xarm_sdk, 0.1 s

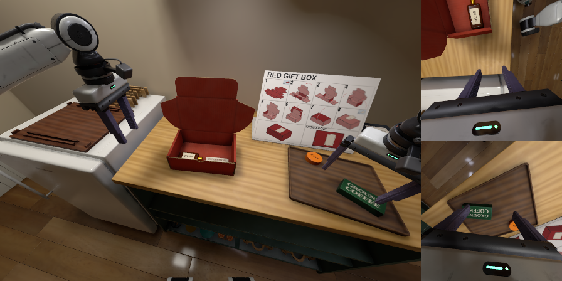R 371 -416 86, 10 -12 -99, 80 60 1, 126. L 504 270 162, 0 0 -100, -99 12 0, 60. Base. Head 0 43. Camera 152 0 458, 73 0 -69, 0 -100 0
right.set_servo_cartesian([370.8, -416.4, 86.4, 179.5, 8.7, 126.5])
right.set_gripper_position(834)
left.set_servo_cartesian([504.0, 270.1, 161.7, 179.8, 0.0, -97.0])
left.set_gripper_position(398)
base.move(0.0, 0.0, 0.0)
head.move(-0.1, 43.5)

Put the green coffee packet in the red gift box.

right.set_servo_cartesian([357.6, -459.3, 82.4, 180.1, 9.5, 130.6])
left.set_servo_cartesian([503.9, 270.0, 161.8, 179.8, 0.1, -96.9])
base.move(0.2, 0.0, 0.0)
